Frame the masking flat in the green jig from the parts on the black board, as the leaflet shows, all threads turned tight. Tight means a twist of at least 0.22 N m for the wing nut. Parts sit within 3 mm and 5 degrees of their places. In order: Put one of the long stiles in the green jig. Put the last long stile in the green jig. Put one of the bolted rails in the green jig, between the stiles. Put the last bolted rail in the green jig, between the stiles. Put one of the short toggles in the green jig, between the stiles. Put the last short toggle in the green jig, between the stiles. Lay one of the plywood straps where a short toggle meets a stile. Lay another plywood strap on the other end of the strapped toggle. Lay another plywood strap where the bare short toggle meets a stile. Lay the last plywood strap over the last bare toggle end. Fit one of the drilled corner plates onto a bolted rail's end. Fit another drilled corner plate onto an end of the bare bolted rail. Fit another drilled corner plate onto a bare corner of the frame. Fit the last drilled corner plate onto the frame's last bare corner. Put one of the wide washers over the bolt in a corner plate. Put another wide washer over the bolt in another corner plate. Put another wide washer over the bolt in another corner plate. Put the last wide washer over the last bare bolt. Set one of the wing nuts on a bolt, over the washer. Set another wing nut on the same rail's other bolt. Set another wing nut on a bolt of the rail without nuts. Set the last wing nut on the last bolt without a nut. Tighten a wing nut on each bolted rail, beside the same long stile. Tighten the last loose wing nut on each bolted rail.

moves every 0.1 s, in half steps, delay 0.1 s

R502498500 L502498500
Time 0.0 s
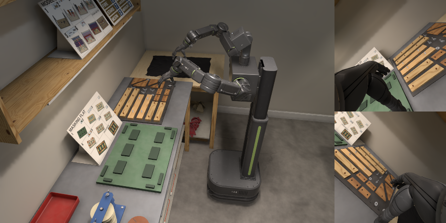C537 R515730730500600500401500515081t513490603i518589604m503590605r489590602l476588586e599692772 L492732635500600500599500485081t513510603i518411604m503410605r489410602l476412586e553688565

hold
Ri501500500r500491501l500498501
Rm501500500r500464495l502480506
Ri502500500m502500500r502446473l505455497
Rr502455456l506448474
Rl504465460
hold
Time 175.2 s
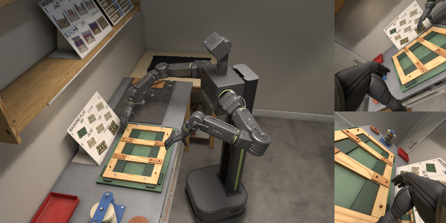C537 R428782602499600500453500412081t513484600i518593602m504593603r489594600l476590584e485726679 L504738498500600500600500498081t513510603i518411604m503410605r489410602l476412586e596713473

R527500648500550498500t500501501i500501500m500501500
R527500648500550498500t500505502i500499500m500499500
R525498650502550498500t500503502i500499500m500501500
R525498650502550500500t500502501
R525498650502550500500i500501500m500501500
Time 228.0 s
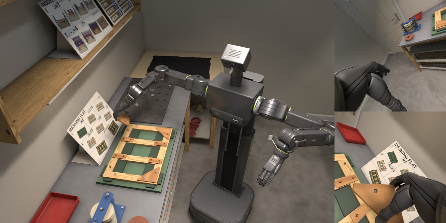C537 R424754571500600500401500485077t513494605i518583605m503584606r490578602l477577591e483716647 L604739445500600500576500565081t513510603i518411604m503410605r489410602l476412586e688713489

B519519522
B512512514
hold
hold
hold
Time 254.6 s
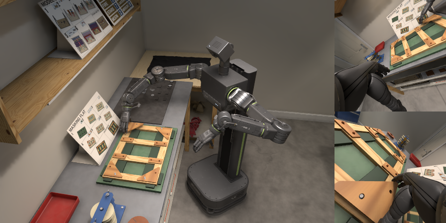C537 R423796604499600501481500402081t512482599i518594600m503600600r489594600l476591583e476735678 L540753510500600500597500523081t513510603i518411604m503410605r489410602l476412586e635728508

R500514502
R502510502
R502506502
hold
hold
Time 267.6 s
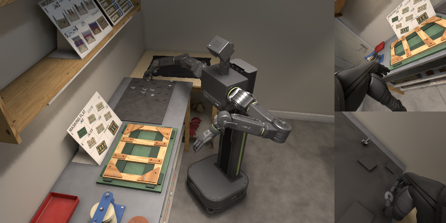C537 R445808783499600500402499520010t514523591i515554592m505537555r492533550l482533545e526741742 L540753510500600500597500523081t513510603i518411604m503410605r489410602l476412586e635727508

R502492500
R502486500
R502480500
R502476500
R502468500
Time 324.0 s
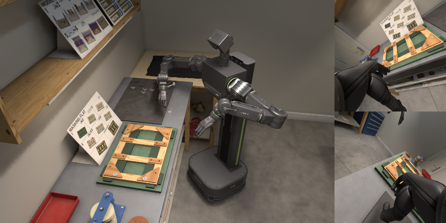C537 R487782648499600500503500400021t514516591i514562592m505537562r492534555l482533549e497742745 L545753538500600500597500523081t513510603i518411604m503410605r489410602l476412586e640728537

R532572583500456498500
R519596552500472498500
R511600527
R505584512
R504558504
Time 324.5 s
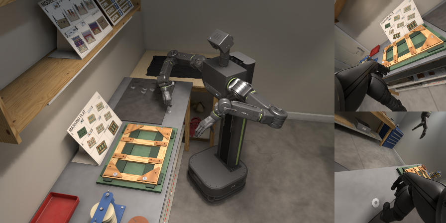C537 R493796664500600499531499405021t514516591i514562592m505537562r492534556l482533550e505739755 L545753538500600500597500523081t513510603i518411604m503410605r489410602l476412586e640728537

R502532502
hold
hold
hold
hold
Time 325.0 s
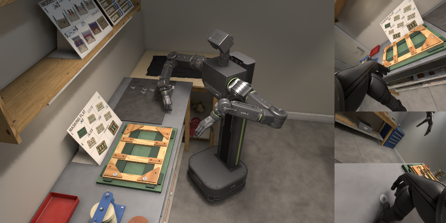C537 R493804664500600500532500405021t514516591i514562592m505537562r492534556l482533550e505742754 L545753538500600500597500523081t513510603i518411604m503410605r489410602l476412586e640728537

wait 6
R502504502
R502508502
R502512502
R502514502
R502514500
R502514500
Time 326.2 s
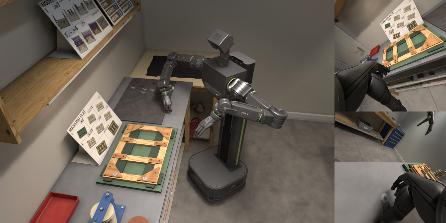C537 R493805664500600500531500405021t514516591i514562592m505537562r492534556l482533550e505742754 L545753538500600500597500523081t513510603i518411604m503410605r489410602l476412586e640728537

R502512500
R502512502500500502500
R502514502
R502514502
R502514500
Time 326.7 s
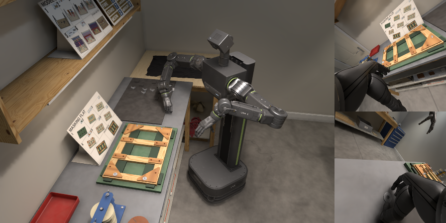C537 R494808664500600500532500405021t514516591i514562592m505537562r492534556l482533550e505743753 L545753538500600500597500523081t513510603i518411604m503410605r489410602l476412586e640728537

R502512500
R502510502
hold
R500498502
Ri500501501
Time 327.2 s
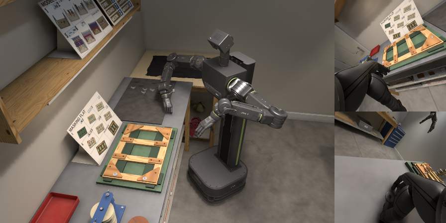C537 R494810664500600500531500405021t514516591i514562591m505537562r492534556l482533550e505744753 L545753538500600500597500523081t513510603i518411604m503410605r489410602l476412586e640728537

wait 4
Rt500505500i500496500
R502500502i500495500
hold
Ri501495500
Rt501502500i501495500
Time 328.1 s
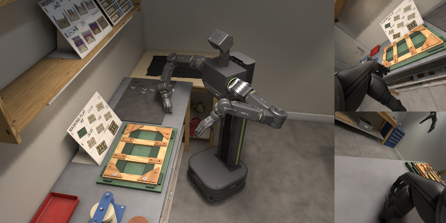C537 R494810664499600500531500405015t514520591i514558591m505537562r492534556l482533550e505744753 L545753538500600500597500523081t513510603i518411604m503410605r489410602l476412586e640728537

Ri501495500
Rt500503500i500495500
Rt500503500i500495500
Rt500500499i500499500
Rt500502498i500497498m500500499r500500499
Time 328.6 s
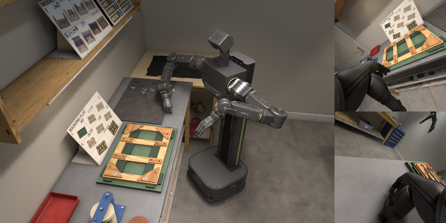C537 R494810664500600500532500405010t514522591i515553592m505537562r492534556l482533550e505744753 L545753538500600500597500523081t513510603i518411604m503410605r489410602l476412586e640728537

R500502502t500504498i501496498m500500497r500500497l501500498
Rt500505498i501495498
Rm500500497
Rm500500497r500500498l501500498
Rt500504498r500500498
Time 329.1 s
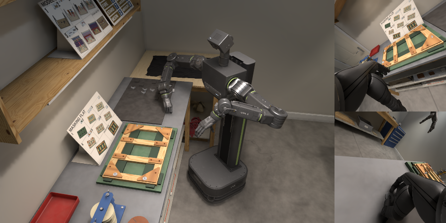C537 R494810664499600500531500405010t514523591i515553592m505537559r492534553l482533548e505744753 L545753538500600500597500523081t513510603i518411604m503410605r489410602l476412586e640728537

hold
Rm500500497r500500498l500500498
hold
hold
R502492502m500501499r500501498l500501499
R502486502
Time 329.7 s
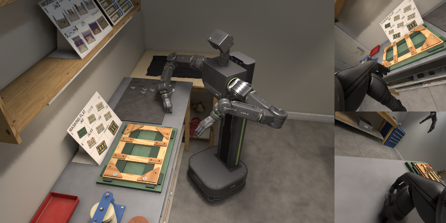C537 R494810664499600500531500405010t514523591i515553592m505537554r492534550l482533545e505744753 L545753538500600500597500523081t513510603i518411604m503410605r489410602l476412586e640728537

R500480500
R500474500
R502464500
R502448502
R502422502
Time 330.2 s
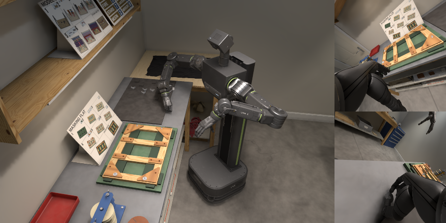C537 R494806664499600500531500405010t514523591i515553592m505538554r492535549l482534544e505743753 L545753538500600500597500523081t513510603i518411604m503410605r489410602l476412586e640728537

R500396496502502498500
R495390470502510498500
R488398439500522498500
R480428403500534500500
R476458380500544500500
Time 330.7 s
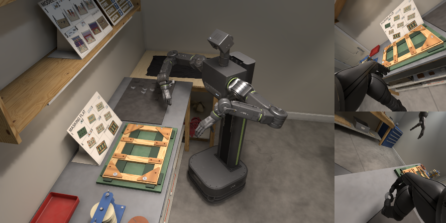C537 R493787660500600501527501404010t515523591i515553592m505538554r492535549l482534544e503739753 L545753538500600500597500523081t513510603i518411604m503410605r489410602l476412586e640728537

R472480366500550500500
R472492360498552500500e435544374
R474496358498552502500
R474498358498552502500
R474498358498554502500
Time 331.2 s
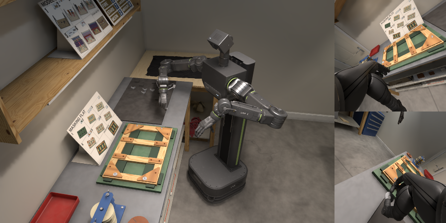C537 R487782634501600501494501400010t515523591i515553592m505538554r492535549l482534544e490748730 L544753538500600500597500523081t513510603i518411604m503410605r489410602l476412586e640728537

R474504362498552502500
R476518378498546502500
R482538399498538502500
R488546437498526502500
R495546468
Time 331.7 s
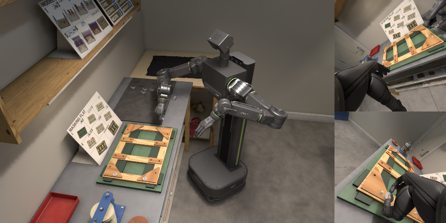C537 R481784607502600501461502408010t515523591i515553592m505538554r492535549l482534544e485754703 L545753538500600500597500523081t513510603i518411604m503410605r489410602l476412586e640728537

R499532492
hold
R500506502498500502500
hold
hold
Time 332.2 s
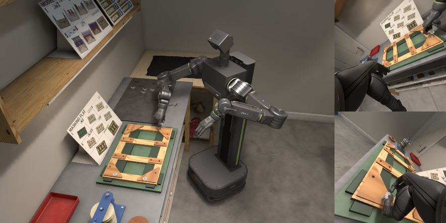C537 R480790603501600501456501410010t515523591i515553592m505538554r492535549l482534544e486757699 L545753538500600500597500523081t513510603i518411604m503410605r489410602l476412586e640728537

hold
hold
hold
R501498506
hold
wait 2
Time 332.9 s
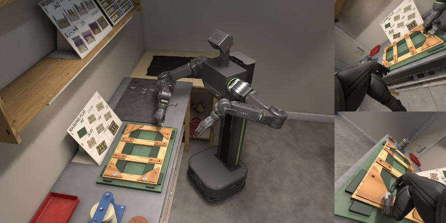C537 R480791603500600500456500410010t515523591i515553592m505538554r492535549l482534544e486757699 L545753538500600500597500523081t513510603i518411604m503410605r489410602l476412586e640728537

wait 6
R500500502
R502502498
R501504494
R501506492
R499510494
R500512498
R500514502498500502500
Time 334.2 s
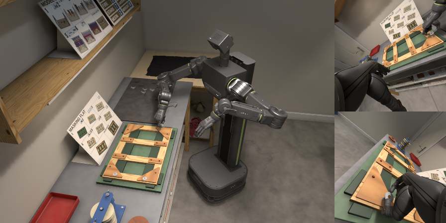C537 R480792602500600500456501410010t515523591i515553592m505538554r492535549l482534544e486758698 L545753538500600500597500523081t513510603i518411604m503410605r489410602l476412586e640728537

R502514504
R502514504
R502514502
R500514502
R500514502
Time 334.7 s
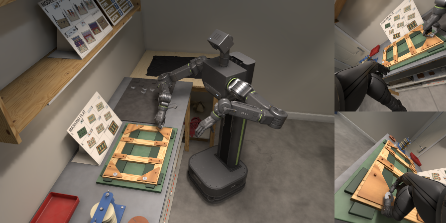C537 R480795602499600500456500410010t515523591i515553592m505538554r492535549l482534544e487759698 L545753538500600500597500523081t513510603i518411604m503410605r489410602l476412586e640728537

R500514502
R500514502
R500514502
R500512502500500500500
hold
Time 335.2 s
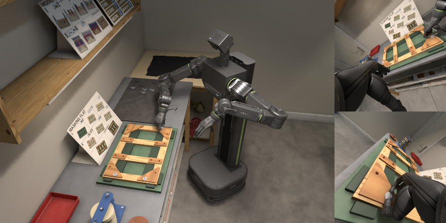C537 R480798602500600500456500410010t515523591i515553592m505538554r492535549l482534544e488761698 L545753538500600500597500523081t513510603i518411604m503410605r489410602l476412586e640728537

hold
hold
Rt500502499i501495497r500501500
Rt500501500i500498499r500501500
Rt500499500i500501500r500499500
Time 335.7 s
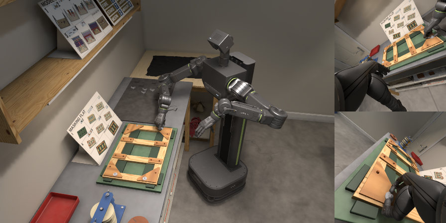C537 R480799602500600500456500410010t515523591i515553592m505538554r492535549l482534544e488761698 L545753538500600500597500523081t513510603i518411604m503410605r489410602l476412586e640728537

Rt500498500i500502500r500499500
Rt500497500i500503500
Rt500497500i500503500
Rt499495500i499508500m500500501r500500501l500500501
Rt499495500i498510500m500499504r500499502l500500502
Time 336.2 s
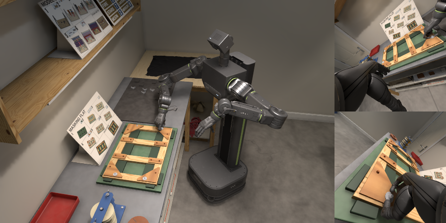C537 R480799602500600500456500410014t515520591i515555592m505538554r492534549l482534544e488761698 L545753538500600500597500523081t513510603i518411604m503410605r489410602l476412586e640728537

Rt499497500i498510500m500500505r500500505l500499503
Ri499507499m500500505r500500504l500500503
R500496504m500500505r500500503
R500480504i500500499r500500502l500500501
R501456506i500497501l500500501
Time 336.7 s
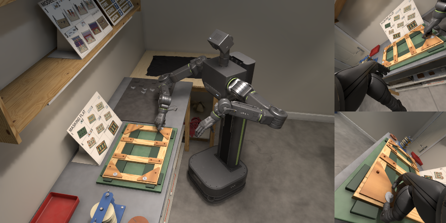C537 R480799602500600500456500410024t514516591i513567591m505537560r492534553l482534548e488761698 L545753538500600500597500523081t513510603i518411604m503410605r489410602l476412586e640728537

R500426516i500496501r500500502l500500501e483462508
R499408534500498500500l500500501e475438527
R495418571500496500500i500498500l501499502e476430565
R490440605500494500500e490442601
R487468630500494498500e507458628
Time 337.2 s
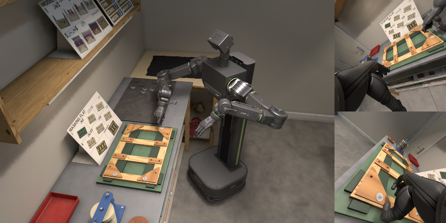C537 R480786606499600500457499410022t513516591i513563592m505537562r492534556l482533549e484753702 L545753538500600500597500523081t513510603i518411604m503410605r489410602l476412586e640728537

R488484642500494498500
R489494646502492498500
R489498646
R487500646502492500500
R487500646502492500500
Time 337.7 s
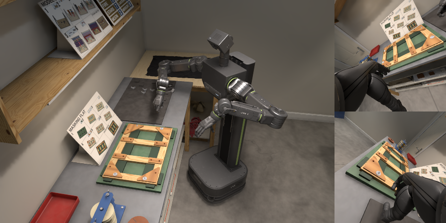C537 R477782633499600499461499408021t513516591i513563592m505537562r492534556l482533550e489745730 L545753538500600500597500523081t513510603i518411604m503410605r489410602l476412586e640728537

R487500648
R489500648502494498500
R489500648500494498500
R492498645500492498500
R500498645500492500500
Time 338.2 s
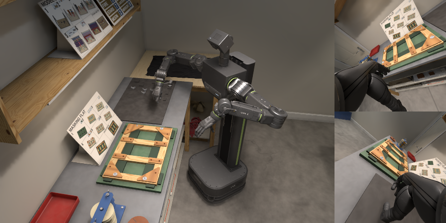C537 R475782663500600500465500406021t513516591i513563592m505537562r492534556l482533550e505734756 L545753538500600500597500523081t513510603i518411604m503410605r489410602l476412586e640728537

R511500646
R523500644502494500500
R532498641502494500500
R538498641502494500500
R540498641500494500500
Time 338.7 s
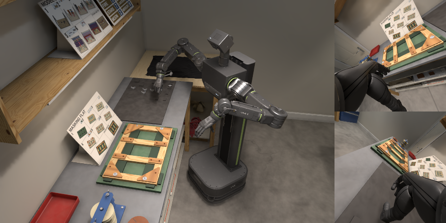C537 R477782692499600500470500405021t513516591i513563592m505537562r492534556l482533550e527718769 L545753538500600500597500523081t513510603i518411604m503410605r489410602l476412586e640728537

R540500641500494500500
R542500640500492498500e608494519
R544500640500492498500
R544500640500492498500
R544500640
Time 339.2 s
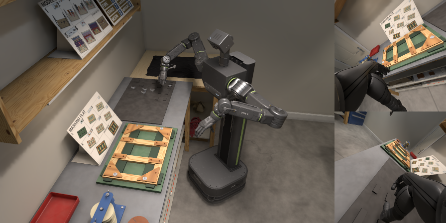C537 R485782720499600500474499403021t513516591i513563592m505537562r492534556l482533550e550711774 L545753538500600500597500523081t513510603i518411604m503410605r489410602l476412586e640727537

R544504638502494498500
R541518633502494500500
R538538621502492500500
R529568590
R518588555
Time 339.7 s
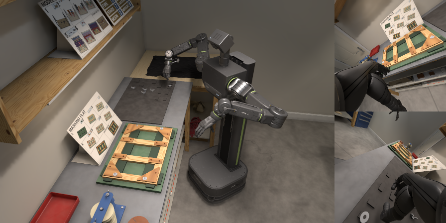C537 R493784747499600499479499402021t513516591i513563592m505537562r492534556l482533550e564714774 L545753538500600500597500523081t513510603i518411604m503410605r489410602l476412586e640728537

R509586525
R503566510
R502538502
R502518500
hold
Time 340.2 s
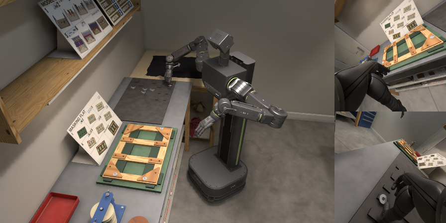C537 R495799754500600500480500402021t513516591i513563592m505537562r492534556l482533550e561719775 L544753538500600500597500523081t513510603i518411604m503410605r489410602l476412586e640728537

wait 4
R502498498
hold
R502500498
R502500498
hold
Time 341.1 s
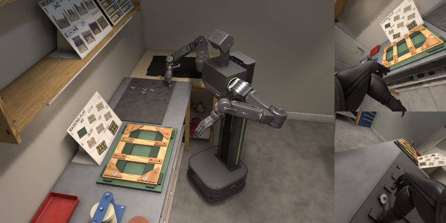C537 R495799754500600500480500402021t513516591i513563592m505537562r492534556l482533550e561719775 L545753538500600500597500523081t513510603i518411604m503410605r489410602l476412586e640727537

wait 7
R500514500
R498528500
R498536500
R498534500500500500500
R500524500
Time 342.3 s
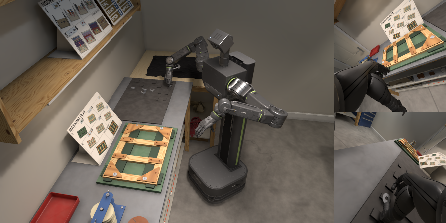C537 R495803753500600500480500402021t513516591i513563592m505537562r492534556l482533550e559721776 L545753538500600500597500523081t513510603i518411604m503410605r489410602l476412586e640727537

hold
hold
hold
hold
Rt501504500i501495500
hold
